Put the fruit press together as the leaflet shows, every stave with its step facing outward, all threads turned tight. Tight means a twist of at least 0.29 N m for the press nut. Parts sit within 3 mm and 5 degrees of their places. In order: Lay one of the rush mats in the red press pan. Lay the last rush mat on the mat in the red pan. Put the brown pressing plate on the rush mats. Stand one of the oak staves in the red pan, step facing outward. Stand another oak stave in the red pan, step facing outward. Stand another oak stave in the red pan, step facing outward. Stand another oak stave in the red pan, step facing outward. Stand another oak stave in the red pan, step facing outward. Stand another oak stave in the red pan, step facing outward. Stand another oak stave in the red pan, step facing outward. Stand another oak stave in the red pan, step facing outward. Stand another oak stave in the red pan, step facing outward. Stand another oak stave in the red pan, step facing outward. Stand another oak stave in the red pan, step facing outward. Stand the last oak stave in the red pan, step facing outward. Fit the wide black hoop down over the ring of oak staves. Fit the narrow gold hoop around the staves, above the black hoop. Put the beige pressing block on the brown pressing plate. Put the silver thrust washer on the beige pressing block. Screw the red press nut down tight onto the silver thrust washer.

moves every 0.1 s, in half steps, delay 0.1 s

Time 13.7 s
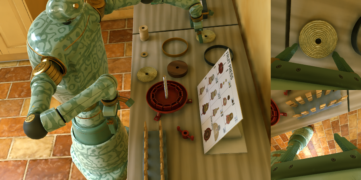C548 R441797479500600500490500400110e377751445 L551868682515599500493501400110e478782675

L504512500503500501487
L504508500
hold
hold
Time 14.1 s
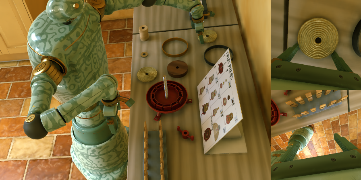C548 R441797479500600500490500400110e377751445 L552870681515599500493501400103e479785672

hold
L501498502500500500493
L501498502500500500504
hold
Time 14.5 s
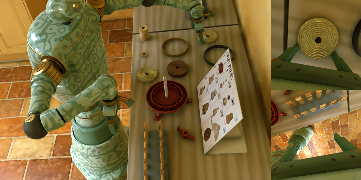C548 R441797479500600500490500400110e377751445 L552870681515599500492501400103e479785672

hold
hold
hold
L495476494
L489452483
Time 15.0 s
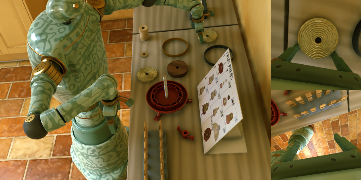C548 R441797479500600500490500400110e377751445 L552869681515599500493502400103e479783674

L474438461
L460436437
L448438417
L441442402
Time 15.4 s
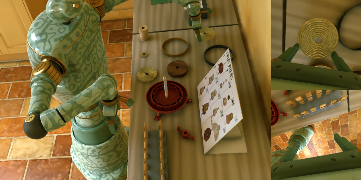C548 R441797479500600500490500400110e377751445 L546857671516599500493502400103e475773683

L438446397
L437450395
L437452395
L436452393
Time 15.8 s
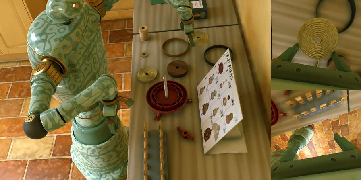C548 R441797479500600500490500400110e377751445 L534846648516599500493501400103e471767688

L436452393
L436452393e526476467
L436452393
L434454394
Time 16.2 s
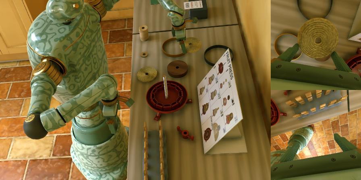C548 R441797479500600500490500400110e377751445 L521835625516599500493501400103e474763685

L436454393
L436452393499502503500
L436452393
L436452393
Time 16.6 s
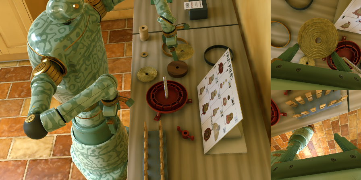C548 R441797479500600500490500400110e377751445 L507824598515599499492501400103e484757668

L436452393e528470404
L434454394e522470400
L434460394e515472395
L438468397
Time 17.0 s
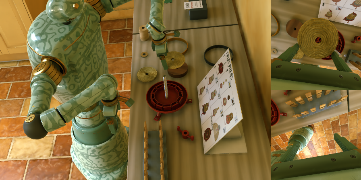C548 R441797479500600500490500400110e377751445 L496815578515599499492501400103e489752652

L449482414
L459498435
L474520461
L487532482
